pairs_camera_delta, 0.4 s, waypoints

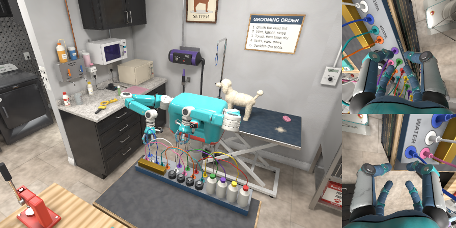R -159 211 1482, -8 97 22, -88 3 -47, 44, tips 0 -28 123, 29 0 123, 0 29 123, -28 0 123. L 70 186 1367, -21 94 28, 4 -28 96, 32, tips 0 23 123, 23 0 124, 0 -23 123, -22 0 123. Base. Camera 1923, -1 -88 -48

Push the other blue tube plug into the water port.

R: position x=-44 y=-35 z=+50 rotation rx=+4.9 ry=+0.7 rz=-1.5 grip=-1 thumb thumb_x=+0 thumb_y=+0 thumb_z=+0 index index_x=+0 index_y=+0 index_z=+0 middle middle_x=+0 middle_y=+0 middle_z=+0 ring ring_x=+0 ring_y=+0 ring_z=+0 | L: position x=+0 y=+0 z=+0 grip=+1 thumb thumb_x=+0 thumb_y=-1 thumb_z=+0 index index_x=+0 index_y=+0 index_z=+0 middle middle_x=+0 middle_y=+0 middle_z=+0 ring ring_x=-1 ring_y=+0 ring_z=+0 | base forward=+0 left=+0 turn_left=+0.0
